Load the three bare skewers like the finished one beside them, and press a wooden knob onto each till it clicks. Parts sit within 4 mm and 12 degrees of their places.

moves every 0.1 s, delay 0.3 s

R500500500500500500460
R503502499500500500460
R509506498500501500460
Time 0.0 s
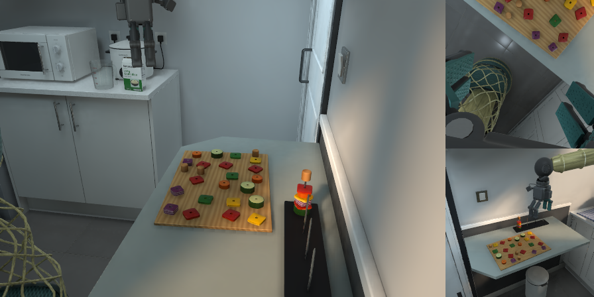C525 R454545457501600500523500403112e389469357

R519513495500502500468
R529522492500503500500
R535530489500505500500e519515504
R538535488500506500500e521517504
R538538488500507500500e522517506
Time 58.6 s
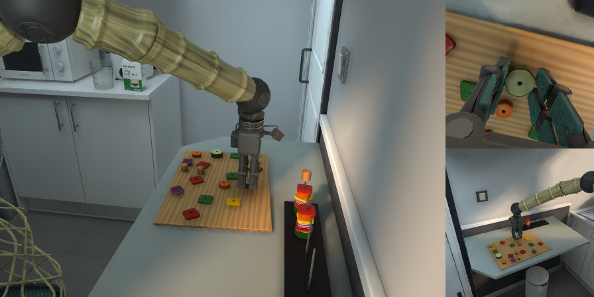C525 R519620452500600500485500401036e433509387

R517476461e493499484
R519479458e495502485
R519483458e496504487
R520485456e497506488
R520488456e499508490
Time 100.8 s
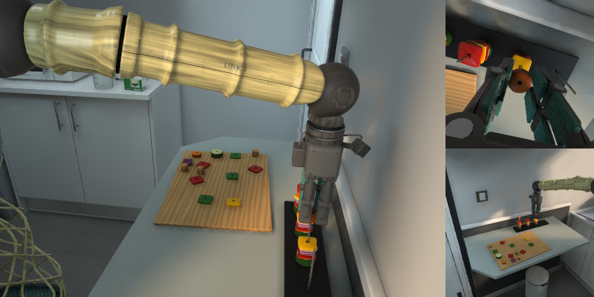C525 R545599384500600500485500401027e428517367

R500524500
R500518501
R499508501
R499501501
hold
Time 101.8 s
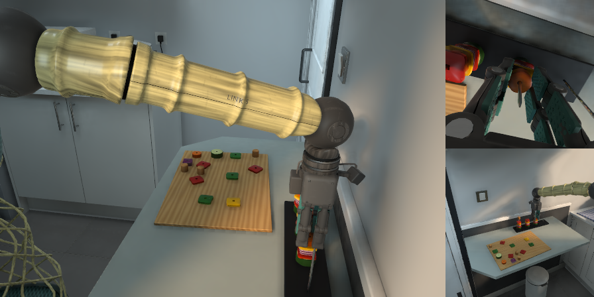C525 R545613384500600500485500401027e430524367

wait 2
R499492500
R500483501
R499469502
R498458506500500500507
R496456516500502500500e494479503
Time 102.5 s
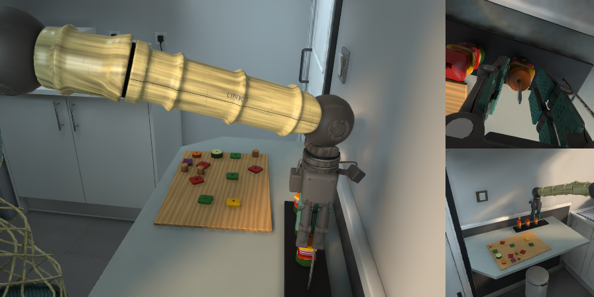C525 R545611384500600500485500401039e430523366

R494463528500504500500e496480506
R493475540500506500500e498481511
R492485549500509500500e501483515
R490495554500510501500e503487518
R490503554500509501500e505490520
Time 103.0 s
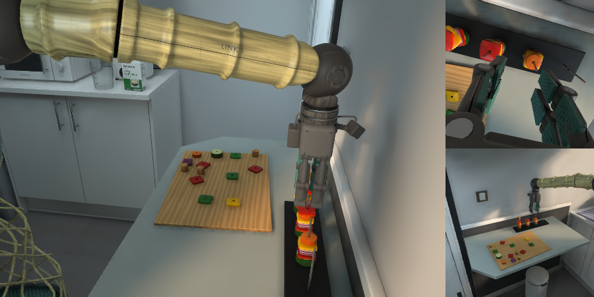C525 R543592391500600500482500402046e427513368

R490509553500509500500e505492520
R490511551500509500500e506494521
R490514552500509500500e507497523
R491516552500509500500e507498524
R490519551501509500500e509499526
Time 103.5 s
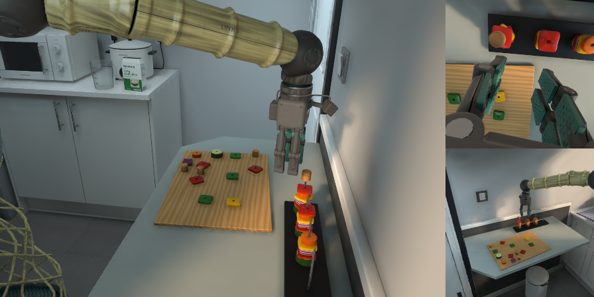C525 R538591419500600500466500406046e428506378

R491519550501509500500e509501527
R491521549500509500500e509504528
R490523549500509500500e509505529
R491524549501509500500e509506531
R491524547501509500500e508506532
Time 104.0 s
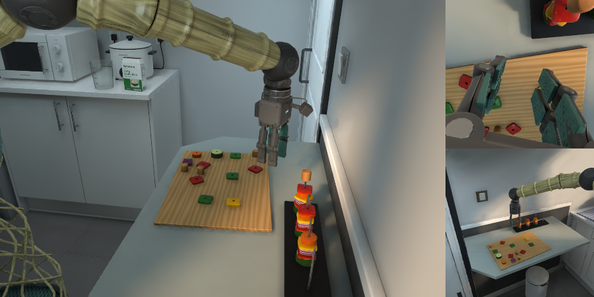C525 R532601449500600500448500414046e433505392

R491524544500508500500e508509531
R493523539500507500500e507510527
R495517528500504500500e505509519
R496510517
R498504507
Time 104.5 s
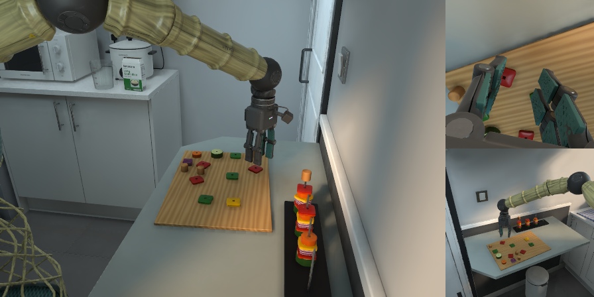C525 R527615475500600500435500424046e437509410

hold
hold
hold
R500503500
R500508500
R500513500
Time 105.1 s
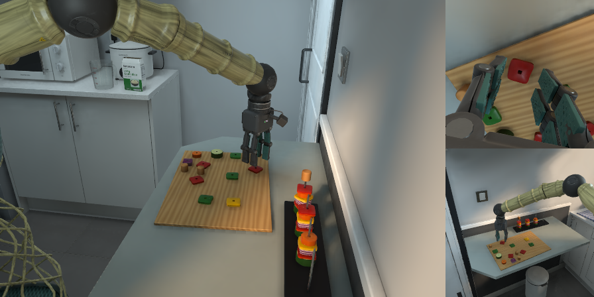C525 R526619481500600500433500426046e439512416

R500515500
R500513500
R500508500
R500504500
hold
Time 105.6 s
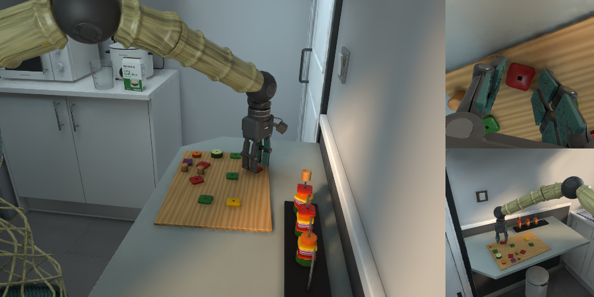C525 R526625481500600500433500426046e440514417

hold
R499499500500500500485
hold
hold
hold
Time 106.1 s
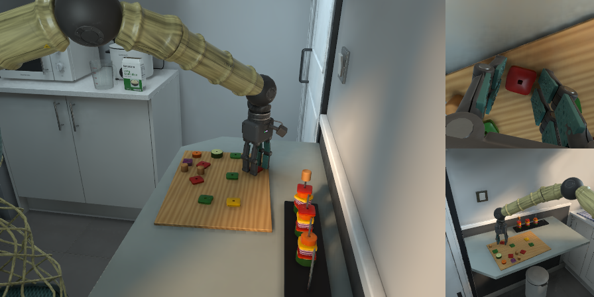C525 R526627481500600500433500426046e440515417

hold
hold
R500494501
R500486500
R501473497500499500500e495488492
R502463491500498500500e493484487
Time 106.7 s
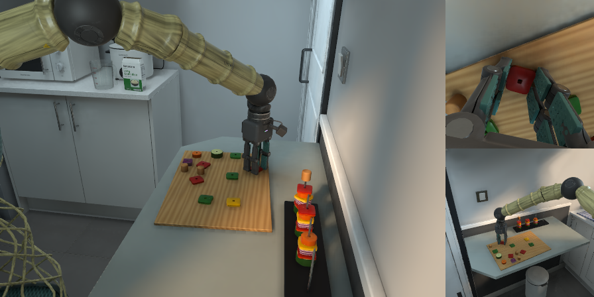C525 R526626481500600500433500426033e440515417

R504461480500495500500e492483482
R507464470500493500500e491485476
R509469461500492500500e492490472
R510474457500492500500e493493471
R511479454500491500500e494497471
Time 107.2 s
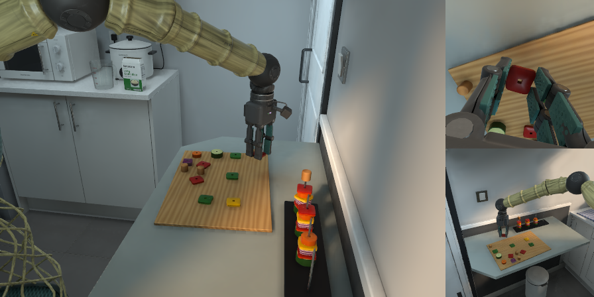C525 R527612477500600500436500423034e437508412

R511483453500491500500e494499473
R511486452500492500500e494501474
R511488452500492500500e495504475
R512490451499491500500e496506477
R511493451499491500500e496507478
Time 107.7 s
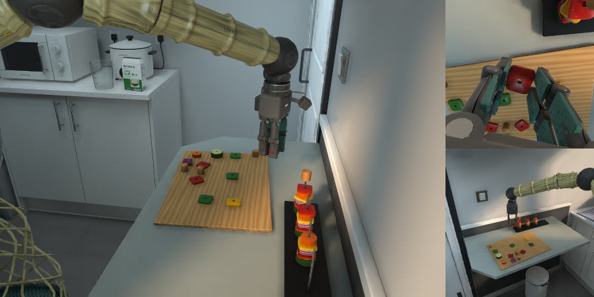C525 R534597450500600501451501413033e433505396

R512495450500492500500e496508478
R511497451500492500500e497510480
R512498450500492499500e498511482
R512499450499492500500e497512485
R511501451499491500500e500514487
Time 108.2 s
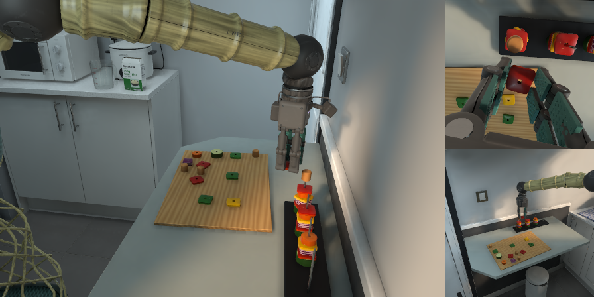C525 R541593423500600501465500406033e431508382

R511503451500491500500e500515488
R510504454500493499500e501515489
R509504460499495499500e502514493
R506503472499497500500
R504502484
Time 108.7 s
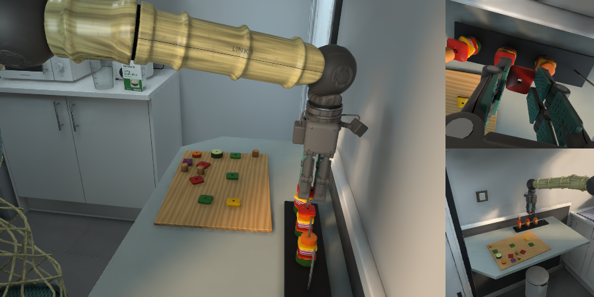C525 R547594395500600501481501402033e431516374

R502500494
hold
R499499501
hold
hold
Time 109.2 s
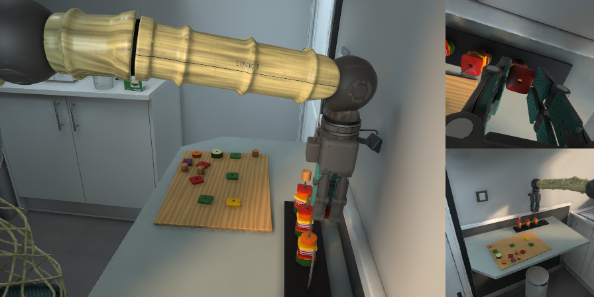C525 R550596383499600500485500401033e432521372

R495499501
R490500502
R488500502
R487501502
R491502502
R495504501
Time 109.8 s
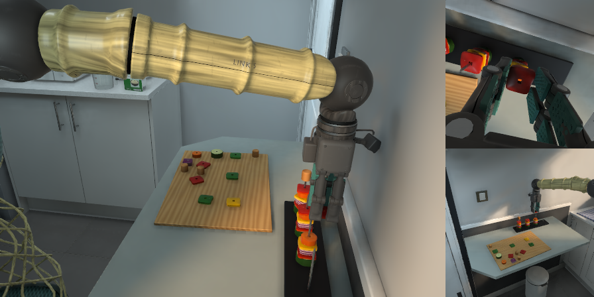C525 R548596384500600500485500401033e430519370

R497506501
R499507501
R499510500
R500513500
R500517501
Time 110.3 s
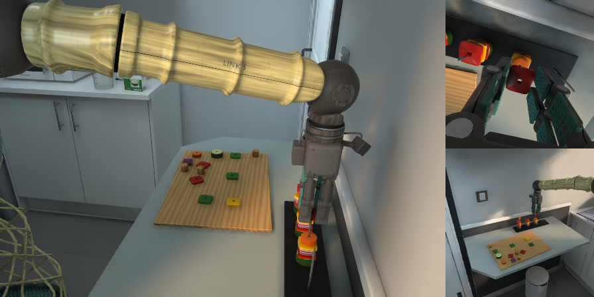C525 R544598384500600500485500401033e428517366

R500519501e501511497
R499516501
R499512500
R499505501
hold
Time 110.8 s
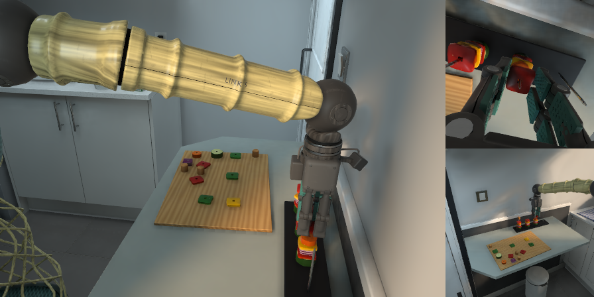C525 R544606384500600500485500401033e429521366

hold
R500499500
R500499500500500500512
hold
R499499501
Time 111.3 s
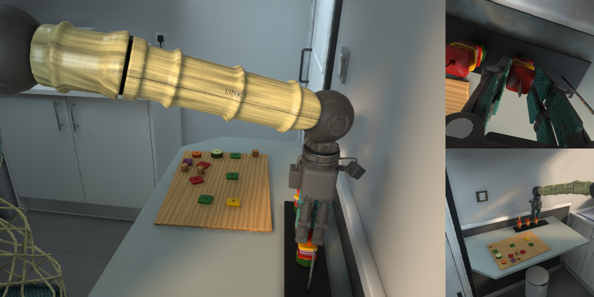C525 R544610384500600500485500401033e429523366

hold
hold
hold
R500492501
R499483502500500500504
R498471505
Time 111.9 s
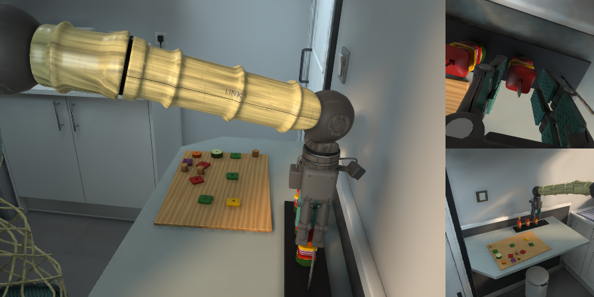C525 R544610384500600500485500401045e429523366

R495464510
R491466523
R486474535e493480501
R483484544e494482502
R481493548e496483506
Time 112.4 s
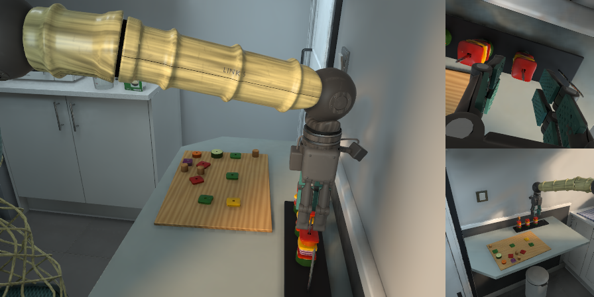C525 R543599386500600500485500401049e427517366

R480501551e497486508
R479505552e500489510
R480508550e502491512
R480509550e503492514
R480512550e505494516
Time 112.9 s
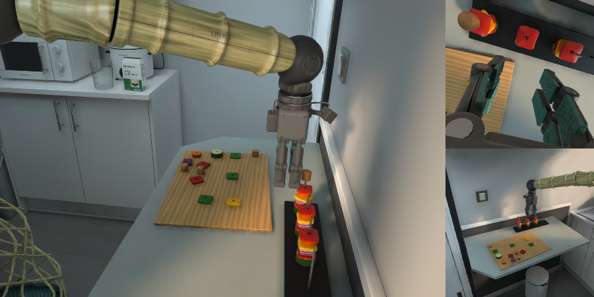C525 R535591407500600500485500401049e424507368

R481513549e505495517
R481514550e507496520
R481515549e507497521
R480515549e507498523
R481515549e507499524
